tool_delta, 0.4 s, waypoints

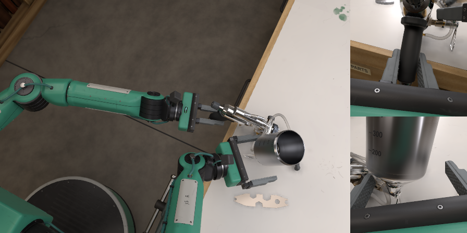R 165 946 198, 94 28 20, 24 -11 -96, 110. L 57 996 335, 98 12 -15, -16 9 -98, 25. Camera 1926, -8 94 32, 100 8 0

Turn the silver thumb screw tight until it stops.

R477496501499498498500 L499500500500500501475
